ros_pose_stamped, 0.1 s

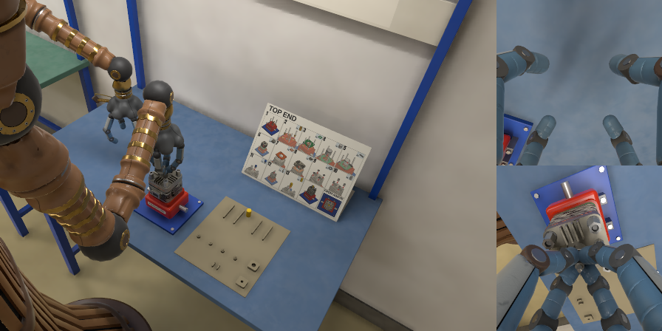R 478 82 202, 0 0 -100, 70 -71 0, 5, tips 0 -12 179, 13 -1 178, 1 12 179, -12 1 179. L 499 396 115, 0 0 -100, -1 100 0, 101, tips 0 60 179, 61 0 179, 0 -60 179, -60 0 179. Base. Camera 72 -745 1108, 49 52 -69, 78 -62 9
right_pose: {position: {x: 0.4779, y: 0.0825, z: 0.2020}, orientation: {x: -0.925, y: -0.381, z: 0.000, w: 0.002}}
right_gripper: {position: 0.0048}
right_thumb: {thumb_x: 0.0000, thumb_y: -0.0122, thumb_z: 0.1791}
right_index: {index_x: 0.0130, index_y: -0.0008, index_z: 0.1784}
right_middle: {middle_x: 0.0009, middle_y: 0.0122, middle_z: 0.1788}
right_ring: {ring_x: -0.0116, ring_y: 0.0008, ring_z: 0.1786}
left_pose: {position: {x: 0.4995, y: 0.3963, z: 0.1149}, orientation: {x: 0.005, y: -1.000, z: 0.000, w: 0.002}}
left_gripper: {position: 0.1010}
left_thumb: {thumb_x: 0.0000, thumb_y: 0.0603, thumb_z: 0.1786}
left_index: {index_x: 0.0606, index_y: 0.0005, index_z: 0.1790}
left_middle: {middle_x: -0.0002, middle_y: -0.0603, middle_z: 0.1786}
left_ring: {ring_x: -0.0604, ring_y: 0.0004, ring_z: 0.1788}
base: {forward: 0.0000, left: 0.0000, turn_left: 0.000}

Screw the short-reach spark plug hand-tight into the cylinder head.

right_pose: {position: {x: 0.4771, y: 0.0831, z: 0.2023}, orientation: {x: -0.974, y: -0.226, z: 0.000, w: 0.002}}
right_gripper: {position: 0.0000}
right_thumb: {thumb_x: 0.0000, thumb_y: 0.0048, thumb_z: 0.1681}
right_index: {index_x: -0.0101, index_y: 0.0002, index_z: 0.1636}
right_middle: {middle_x: -0.0014, middle_y: -0.0127, middle_z: 0.1623}
right_ring: {ring_x: 0.0111, ring_y: -0.0021, ring_z: 0.1639}
left_pose: {position: {x: 0.4992, y: 0.3960, z: 0.1151}, orientation: {x: 0.005, y: -1.000, z: 0.000, w: 0.002}}
left_gripper: {position: 0.1008}
left_thumb: {thumb_x: 0.0000, thumb_y: 0.0604, thumb_z: 0.1786}
left_index: {index_x: 0.0615, index_y: 0.0005, index_z: 0.1790}
left_middle: {middle_x: -0.0002, middle_y: -0.0600, middle_z: 0.1786}
left_ring: {ring_x: -0.0605, ring_y: 0.0004, ring_z: 0.1787}
base: {forward: 0.0000, left: -0.0001, turn_left: 0.000}
